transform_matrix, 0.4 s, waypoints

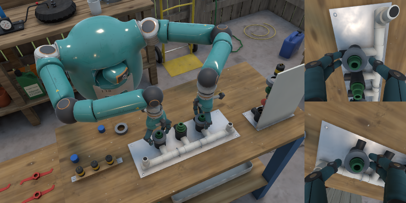R 485 87 920, 0 1 -100, -42 91 0, 65, tips 0 -42 145, 12 40 146, -12 40 147. L 485 292 921, 0 -1 -100, 99 -13 0, 65, tips 0 42 145, 12 -40 147, -12 -41 146. Base. Camera 1011 -71 1725, -65 19 -73, 37 93 -9
right matrix: -0.908 -0.418 0.005 0.485 -0.418 0.908 0.005 0.087 -0.006 0.003 -1.000 0.920; gripper: 0.065; thumb: 0.000 -0.042 0.145; index: 0.012 0.040 0.146; middle: -0.012 0.040 0.147
left matrix: 0.132 0.991 -0.004 0.485 0.991 -0.132 -0.012 0.292 -0.013 -0.002 -1.000 0.921; gripper: 0.065; thumb: 0.000 0.042 0.145; index: 0.012 -0.040 0.147; middle: -0.012 -0.041 0.146
base: 0.000 0.000 0.000

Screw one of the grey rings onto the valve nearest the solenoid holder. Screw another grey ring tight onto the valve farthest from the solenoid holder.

right matrix: -0.188 -0.982 0.005 0.486 -0.982 0.188 0.004 0.088 -0.004 -0.004 -1.000 0.921; index: 0.012 0.041 0.146
left matrix: -0.728 0.685 -0.005 0.483 0.685 0.728 -0.020 0.293 -0.010 -0.018 -1.000 0.921; index: 0.012 -0.041 0.147
